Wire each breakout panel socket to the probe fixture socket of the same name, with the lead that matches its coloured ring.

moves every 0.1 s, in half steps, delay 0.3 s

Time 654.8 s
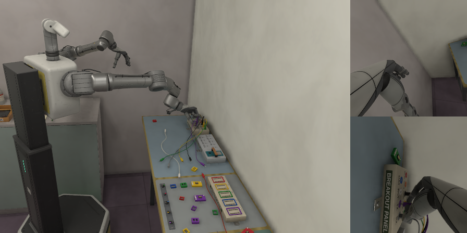C525 R547709681556562445573495568000t518540621i519561623m507549567r489547560e480622626 L411640758500600500429500429104t509510633i525388635m507387635r489387631e313626760

R501512494502500496500t504522489
R502512493503500495500t504520491i504482490
R502516493505500496500t504522490i504480488
R501522494t503522490
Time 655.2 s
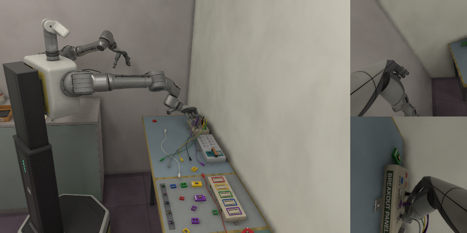C525 R548710681556562446573494568000t518540621i519561623m507549568r489547560e480623626 L411640759500600500429500429104t509510633i525388635m507387635r489387631e313626760

R501526494t503522490i504480489
R503520495t503522490
R503514495
hold
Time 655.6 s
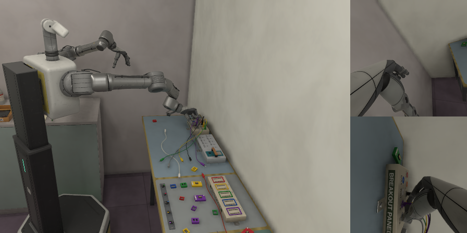C525 R547712680558562447573490568000t518541621i519561623m507549568r489547560e480624626 L410640758500600500429500429104t509510633i525388635m507387635r489387631e313626760

hold
R503514495
R502516496
hold
R502512496
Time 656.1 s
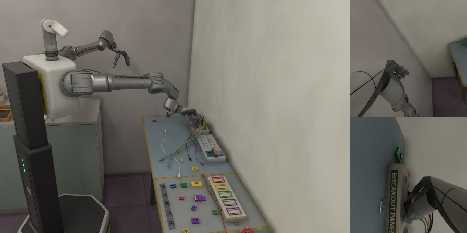C525 R548713680558562447573490568000t518540621i519560623m507549568r489547560e479626627 L410640759500600500429500429104t509510633i525388635m507387635r489387631e313626760

R500504497497500502500t502521491i504480487
R497496500495500507500t502521491
R498492501t502521491
R497492500498500501500t502521491i504480488
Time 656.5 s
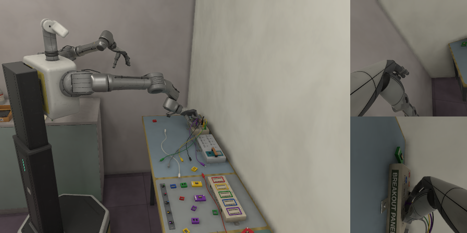C525 R548713680558562447573490568000t518540621i520560622m507549568r489547560e479626627 L410640758500600500429500429104t509510633i525388635m507387635r489387631e313626760

R497492500t502522491
R497492500t502522490
Rt502522490
Rt502522490
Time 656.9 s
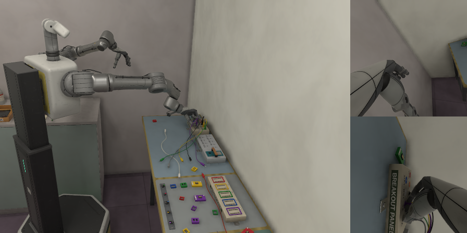C525 R548713680556562446573494568000t518540621i520560623m507549568r489547560e479625626 L411640759500600500429500429104t509510633i525388635m507387635r489387631e313626760

Rt501517493i503484491
R497496500t500506498i501494497
R497500500t500499500i499500500
Ri499501500
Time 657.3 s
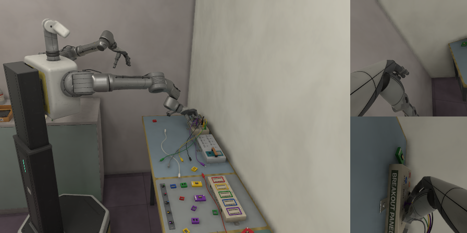C525 R548713680556562445573494568000t518540622i519560623m507549568r489547560e479624627 L411640758500600500429500429104t509510633i525388635m507387635r489387631e313626760

R494494499
R483470511t500500499i500501499
R470440524501500502500t500498499i500502499
R461418534510498513500i500503500r500500501
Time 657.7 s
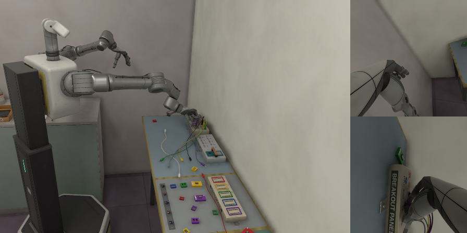C525 R547713681556562445573494568001t518538622i519562624m507549568r489547560e479625627 L411640758500600500429500429104t509510633i525388635m507387635r489387631e313626760

R456412535519498524500t500498501m500499505r500498505
R451416526528498532500i500502501m500499506r500499505
R447428514534498537500t499497501i499503501m500500506r500499506
R440448504537498540500i499503500m500500504r500499506
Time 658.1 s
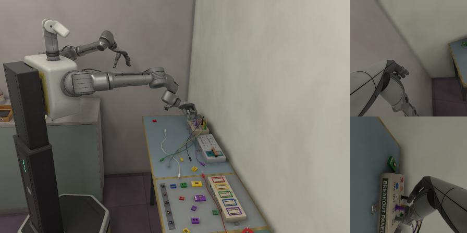C525 R542702686554566448572494569004t517537621i519564623m507549568r489547560e480616626 L411640759500600500429500429104t509510633i525388635m507387635r489387631e313626760

R433468499538496541500
R429482498538496541500i500501500m500500502r500499503
R429488495536498543500t500499500m500500502r500499502
R429490495538498544500m500500502
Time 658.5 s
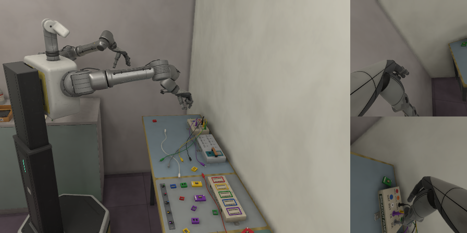C525 R529688691536587467572496569008t517534622i518568624m507548575r489545568e485603612 L411640758500600500429500429104t509510633i525388635m507387635r489387631e313626760

R429494495539496543500m500500502
R429496495539496543500m500500502
R428496496539496543500
R423496497538498541500m500499501
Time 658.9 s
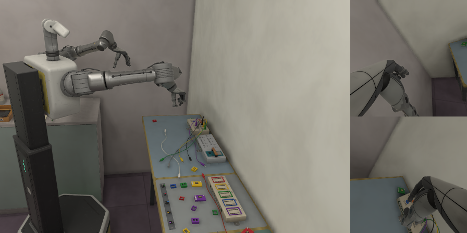C525 R513685692508599494571499571009t517533622i518569624m507548577r489543571e489603595 L411640758500600500429500429104t509510633i525388635m507387635r489387631e313626760

R421498497537498540500m500499501
R421498497531498536500
R423498497526498530500
R430500499521498524500
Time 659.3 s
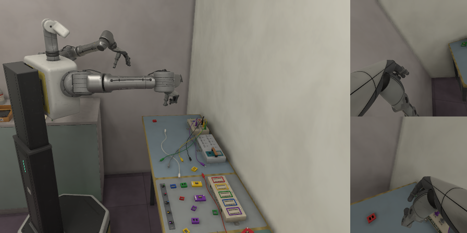C525 R496684693478595522569499572009t517533622i518569624m507547579r489543571e491609580 L411640758500600500429500429104t509510633i525388635m507387635r489387631e313626760

R442500500515498516500
R464498500507498509500
hold
R496500498501500502500
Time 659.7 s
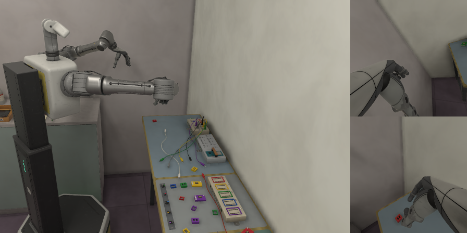C525 R478683694457581540568500574009t517533622i518569624m507547580r489543571e491616572 L411640758500600500429500429104t509510633i525388635m507387635r489387631e313626760

hold
hold
R497498500
hold
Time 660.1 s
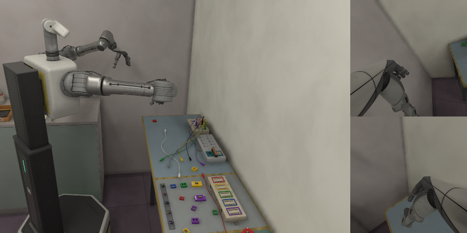C525 R475683694455579541567500574009t517533622i518569624m507547580r489543571e491617572 L411640758500600500429500429104t509510633i525388635m507387635r489387631e313626760

R496498501
R496500501
hold
hold
hold
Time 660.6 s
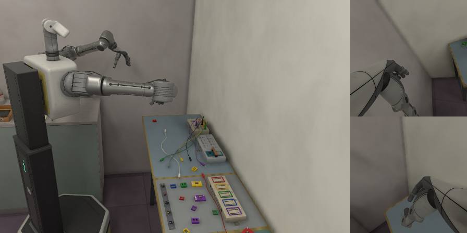C525 R475683694455579541567500574009t517533622i518569624m507547580r489543571e491617572 L411640758500600500429500429104t509510633i525388635m507387635r489387631e313626760

B499499499
B498495497
B496488494
B493482491
B490476487
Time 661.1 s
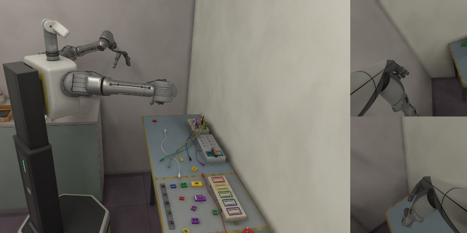C525 R475683694455579541567500574009t517533622i518569624m507547580r489543571e491617572 L411640758500600500429500429104t509510633i525388635m507387635r489387631e313626759

B487471484
B485465481
B483460478
B482455475
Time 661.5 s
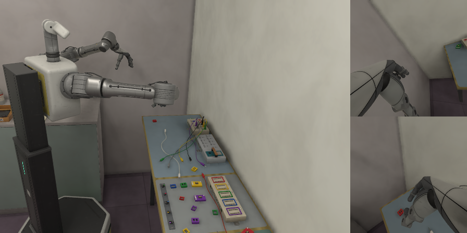C525 R480683683456579542569500572009t517533622i518569624m507547580r489543571e493617561 L418640749500600500427500431104t509510633i525388635m507387635r489387631e321626753

B479451473
B477447471
B476444469
B475441467
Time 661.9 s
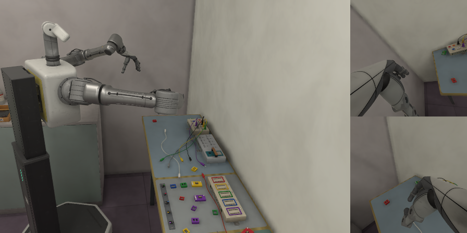C525 R492683656459579545574500567009t517533622i518569624m507547580r489543571e496617533 L434640726500600500423500436104t509510633i525388635m507387635r489387631e337626736

B473439465
B472436464
B472435464
B471434463
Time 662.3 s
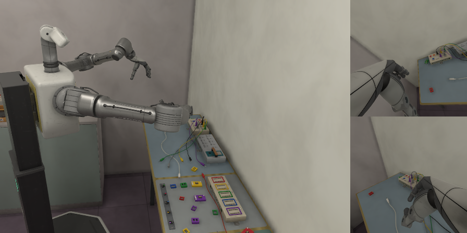C525 R505683617463579549580500560009t517533622i518569624m507547580r489543571e498617494 L454640692500600500417500444104t509510633i525388635m507387635r489387631e358626711

B471434463
B471434463
B471435464
B472436465
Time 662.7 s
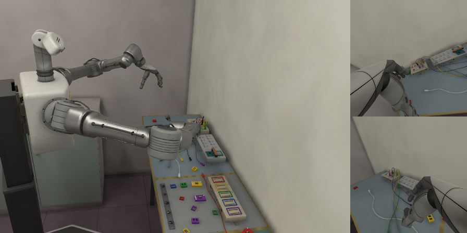C525 R516683569469579553586500551009t517533622i518569624m507547580r489543571e495617447 L474640649500600500411500453104t509510633i525388635m507387635r489387631e381626679

B473438466
B474441467
B476444468
B477447470
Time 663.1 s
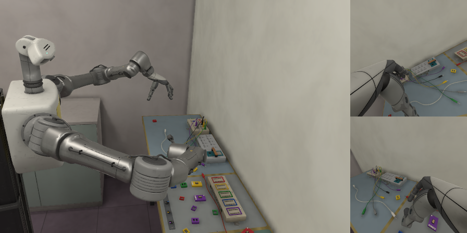C525 R521683514476579557592500540009t517533622i518569624m507547580r489543571e485617391 L490640598500600500406500465104t509510633i525388635m507387635r489387631e403626636

B479450473
B481455475
B483460478
B485465480
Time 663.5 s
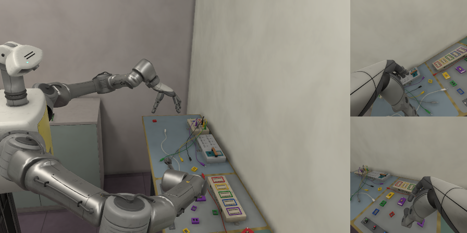C525 R521683476480579558595500532009t517533622i518569624m507547580r489543571e476617362 L497640563500600500404500473104t509510633i525388635m507387635r489387631e412626612

B488470484
B490476487
B493482490
B495488493
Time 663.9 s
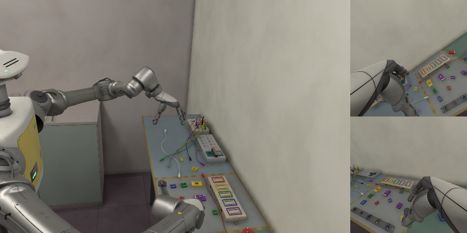C525 R519683445485579560597500525009t517533622i518569624m507547580r489543571e466617335 L500640534500600500402500480104t509510633i525388635m507387635r489387631e419626589

B497494496
hold
hold
hold
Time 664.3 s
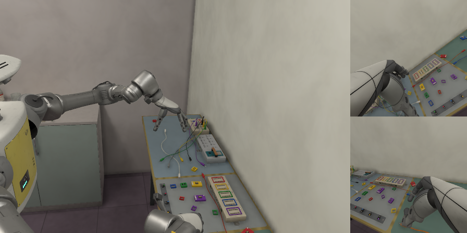C525 R517683431487579560598500522009t517533622i518569624m507547580r489543571e461617323 L502640520500600500402500483104t509510633i525388635m507387635r489387631e422626578

hold
hold
R500528497
R503560498
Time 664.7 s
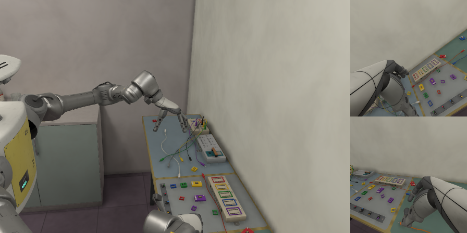C525 R517683431487579560598500522009t517533622i518569624m507547580r489543571e460617322 L502640520500600500401500483104t509510633i525388635m507387635r489387631e422626577

R506580498500498500500
R510586497
R508584497
R505576496
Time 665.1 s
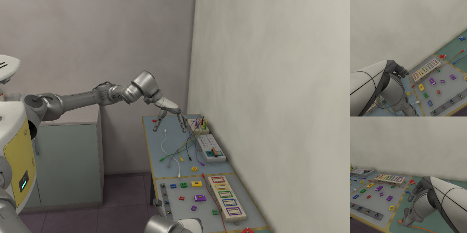C525 R517690431486579560598500522009t517533622i518569624m507547580r489543571e461621323 L501640520500600500401500483104t509510633i525388635m507387635r489387631e422626577

R505564496
R505550496502500499500
R502526499
R499508498
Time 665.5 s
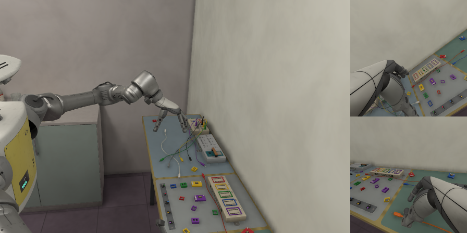C525 R520708430486579560597500523009t517533622i518569624m507547580r489543571e462632326 L502640520500600500401500483104t509510633i525388635m507387635r489387631e422626577

hold
hold
hold
hold
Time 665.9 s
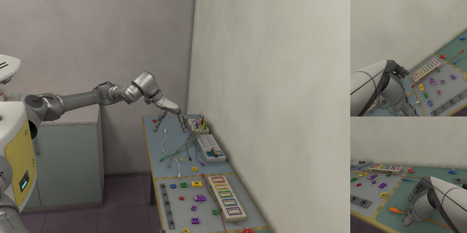C525 R521715429486579560597500523009t517533622i518569624m507547580r489543571e461638328 L502640520500600500401500483104t509510633i525388635m507387635r489387631e422626577

R496496501
R494496499
hold
hold
hold
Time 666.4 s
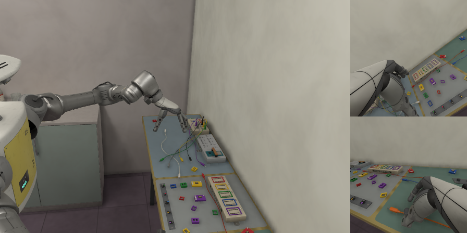C525 R521715429486578560597500523009t517533622i518569624m507547580r489543571e461638328 L502640520500600500401500483104t509510633i525388635m507387635r489387631e422626577

R488504520498502501500e514496517
R480512539498504501500e513518526
R479518547499506498500
R482522542499508498500
R487520528
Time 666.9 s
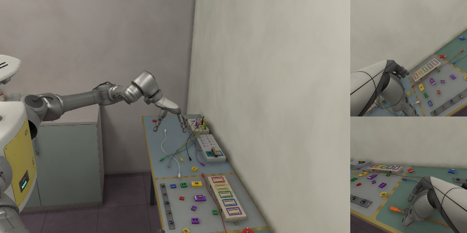C525 R519716432486579560597500522009t517533622i518569624m507547580r489543571e463639330 L502640520500600500401500483104t509510633i525388635m507387635r489387631e422626577

R492516516
R495514509
R497510505
hold
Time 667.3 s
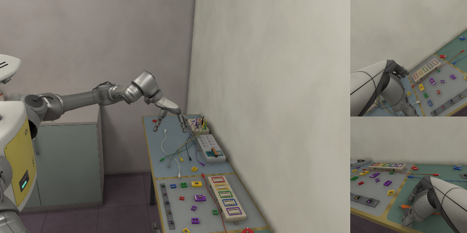C525 R517721439488579560598500519009t517533622i518569624m507547580r489543571e461648332 L501640520500600500401500483104t509510633i525388635m507387635r489387631e422626577

hold
hold
Rt500501500i500498500
Rt500504500i500495500
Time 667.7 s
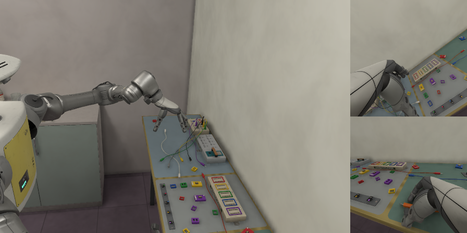C525 R516723440489579560598500518009t517533622i518569624m507547580r489543571e461650333 L501640520500600500401500483104t509510633i525388635m507387635r489387631e422626577

hold
Rt501504500i501495500
Rt501504500i501495500
Rt501504500i501495500
Ri500495500
Rt500503499i500496498
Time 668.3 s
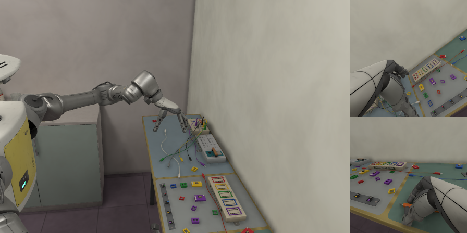C525 R516723440489579560598500518003t517536622i519563624m507547580r489543571e461651333 L502640520500600500401500483104t509510633i525388635m507387635r489387631e422626577

Rt501512496i502488493m500500497r500501497
Rt502520491i504481487r500500497
Rt502523490i504480487m500500496r500500497
R497492500t502523490i504480487m500500497r500500497
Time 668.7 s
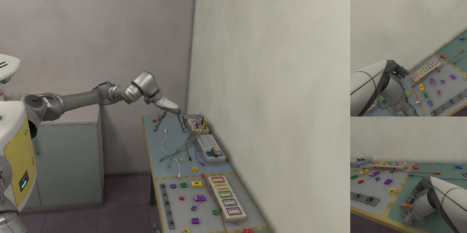C525 R516723440489579560598500518000t518538622i519560624m507547580r489543571e461650333 L502640520500600500401500483104t509510633i525388635m507387635r489387631e422626577

R497484500t502522490m500500497r500500497
R497474500t502520492i503481489m500500497r500500497
R497468500t501515495i502486493m500500497r500501497
R497466500t501509497i501491496m500500497r500501497
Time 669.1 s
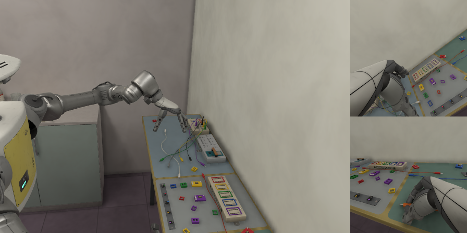C525 R516722440489579560598500518000t518539621i520559623m507547575r489544567e461650333 L502640520500600500401500483104t509510633i525388635m507387635r489387631e422626577

R497470500t501509496m500500497r500501497
R497482500t500510496m500500497r500501497
Rt501510496m500501498
Rt501510497m500501498r500502499
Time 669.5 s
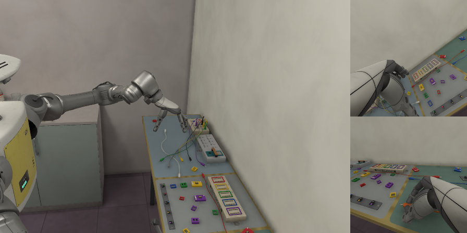C525 R516716440489579560598500518000t518539622i520560623m507547572r489545563e461647332 L502640520500600500401500483104t509510633i525388635m507387635r489387631e422626577

Rt501510497m500502499
Rt501510496m500501499
Rt501510496
Rt501510496
Rt501510496
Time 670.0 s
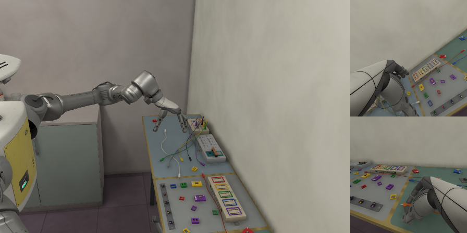C525 R516714440489579560598500519000t518539622i519560623m507549568r489547560e461646331 L502640520500600500401500483104t509510633i525388635m507387635r489387631e422626577

Rt501510496
Rt501510496
Rt501510497
Rt501510497
R499480493502502499500t501510496
R501450482502504496500t501510496
R501422469505508491500t501510496
R502404460509512485500t501510496
R501394456512514483500t501511496i502490494
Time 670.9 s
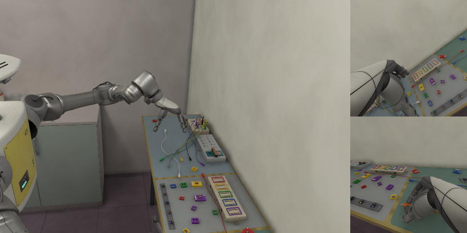C525 R517713440489579561598500518000t518539622i519560623m507549567r489547560e461645330 L502640520500600500401500483104t509510633i525388635m507387635r489387631e422626577

R502392455512516480500t501513495i503487493
R502392455515518478500t501516494i503485492
R501396453517518476500t501518493i501483490
R501398450517520474500t502520491i501482488
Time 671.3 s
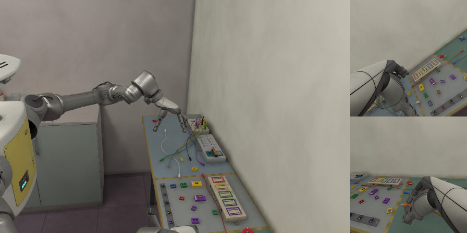C525 R518693432502575566599489509000t518539622i519560623m507549567r489547560e454640320 L501640520500600500401500483104t509510633i525388635m507387635r489387631e422626577

R503400449519522472500t502522490i503480487
R502402448519522472500t502522490
R502404448519522472500t502522490e449560484
R502406445519524469500t502522490e446598499
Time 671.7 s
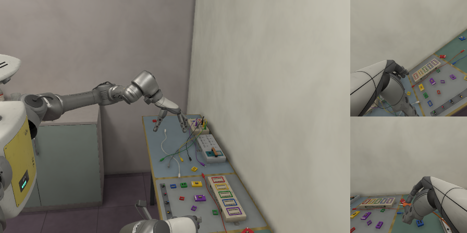C525 R520667420528563572595469491000t518539621i521559623m507549567r489547560e440640307 L502640520500600500401500483104t509510633i525388635m507387635r489387631e422626577

R502410442519524469500t502522490e448620518
R503408439519522472500t502522490e457626539
R504408438519522472500t502522490e468626559
R506408439517522474500t502522490e486616575
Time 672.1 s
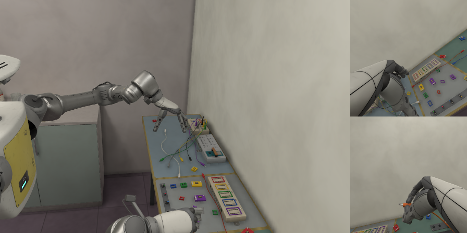C525 R521645408551545573583453471000t518539622i520559623m507549567r489547560e429656306 L502640520500600500401500483104t509510633i525388635m507387635r489387631e422626577

R504404441517520476500t502522490e504604589
R501404446515518478500t502522490i503480487e521580591
R500404452514516479500t502522490e534540565
R499408463510514484500t502522490
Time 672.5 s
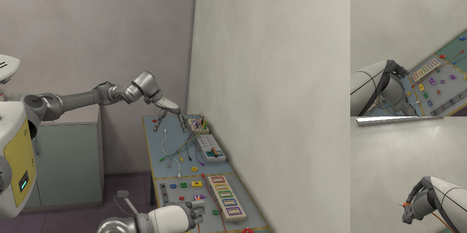C525 R523627396567527569569444455000t518539622i520559623m507549567r489547560e424673314 L502640520500600500401500483104t509510633i525388635m507387635r489387631e422626577

R497418474508510488500t503522490
R486432483507506492500t503522490
R473450488t503522490
R463460491t502520491i503482489
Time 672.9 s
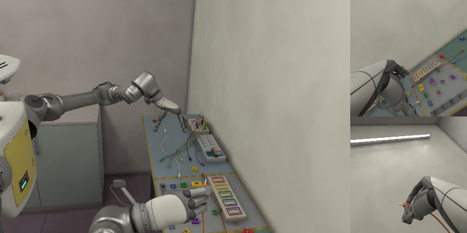C525 R524606385578511562555440442000t518539622i520559623m507549567r489547560e430682326 L502640520500600500401500483104t509510633i525388635m507387635r489387631e422626577

R459464494t502515494i502487493r500500499
R459466494t501510497i501492496m500500499
R459466494t501510497
R459464494t501510496
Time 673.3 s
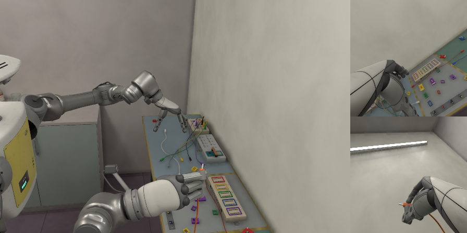C525 R519594381579507560552440439000t518539622i520559623m507549567r489547560e435677325 L502640520500600500401500483104t509510633i525388635m507387635r489387631e422626577

R459464494t501510496m500500501r500500501
R459464494
R461464493e511474488
R459464494e513474490
